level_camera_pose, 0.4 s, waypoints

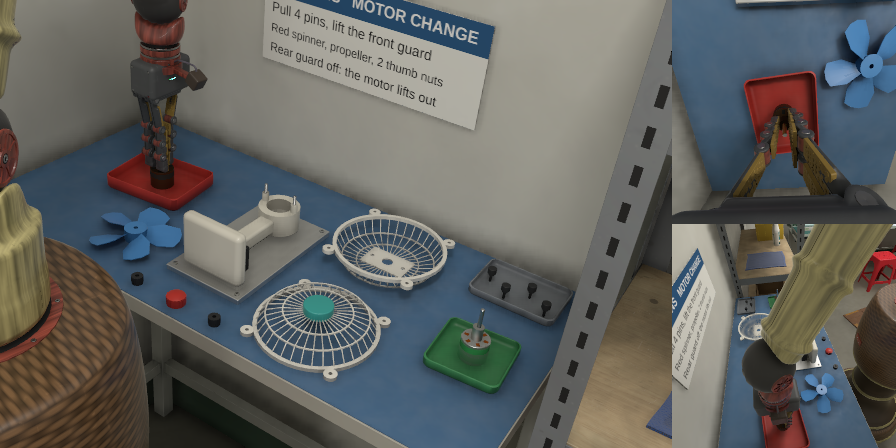R -238 704 1268, -1 100 -1, -55 -1 -84, 14. Base. Camera 1565, 5 54 84, 100 -9 0
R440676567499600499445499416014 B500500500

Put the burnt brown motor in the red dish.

R440676567499600498445498416027
